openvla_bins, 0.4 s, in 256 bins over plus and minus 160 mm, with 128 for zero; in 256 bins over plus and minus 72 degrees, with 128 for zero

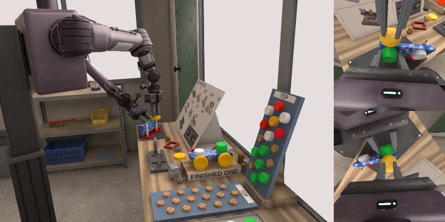R -61 17 1370, 5 96 26, 59 -24 77, 20. L -91 66 1399, 75 62 -24, -47 25 -84, 41. Base. Camera 474, -5 -96 -26

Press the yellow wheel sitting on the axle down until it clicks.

128 134 129 128 128 128 47 128 128 128 128 128 128 71 128 128 128
